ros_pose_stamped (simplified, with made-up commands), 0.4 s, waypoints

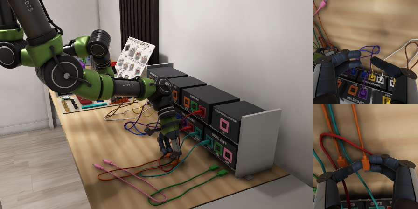R 519 -214 781, 5 0 -100, 1 100 0, 13, tips 0 -15 128, 12 15 129, -12 15 130. L 406 39 919, 20 -25 -95, 5 97 -24, 20, tips 0 19 129, 12 -18 131, -12 -18 131. Base. Camera 113 -978 1305, 39 85 -36, 91 -42 0
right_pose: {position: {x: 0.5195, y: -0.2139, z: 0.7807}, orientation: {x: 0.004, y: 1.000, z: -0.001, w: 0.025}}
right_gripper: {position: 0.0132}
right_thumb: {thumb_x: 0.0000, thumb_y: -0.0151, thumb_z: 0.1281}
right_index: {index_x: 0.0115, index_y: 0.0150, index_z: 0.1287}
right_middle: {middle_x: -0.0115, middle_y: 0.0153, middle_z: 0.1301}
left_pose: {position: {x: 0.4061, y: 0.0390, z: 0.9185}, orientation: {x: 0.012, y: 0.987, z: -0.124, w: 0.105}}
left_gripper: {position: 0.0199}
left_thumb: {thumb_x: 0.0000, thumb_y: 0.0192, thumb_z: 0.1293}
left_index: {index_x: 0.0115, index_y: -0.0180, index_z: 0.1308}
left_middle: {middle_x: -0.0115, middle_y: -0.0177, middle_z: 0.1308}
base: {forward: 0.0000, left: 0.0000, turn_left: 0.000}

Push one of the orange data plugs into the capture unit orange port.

right_pose: {position: {x: 0.5189, y: -0.2143, z: 0.7789}, orientation: {x: 0.004, y: 1.000, z: 0.002, w: 0.027}}
right_gripper: {position: 0.0000}
right_thumb: {thumb_x: 0.0000, thumb_y: -0.0098, thumb_z: 0.1258}
right_index: {index_x: 0.0115, index_y: 0.0121, index_z: 0.1287}
right_middle: {middle_x: -0.0115, middle_y: 0.0101, middle_z: 0.1288}
left_pose: {position: {x: 0.4060, y: 0.0389, z: 0.9186}, orientation: {x: 0.013, y: 0.987, z: -0.121, w: 0.104}}
left_gripper: {position: 0.0193}
left_thumb: {thumb_x: 0.0000, thumb_y: 0.0194, thumb_z: 0.1294}
left_index: {index_x: 0.0115, index_y: -0.0181, index_z: 0.1308}
left_middle: {middle_x: -0.0115, middle_y: -0.0175, middle_z: 0.1307}
base: {forward: 0.0008, left: -0.0001, turn_left: 0.001}
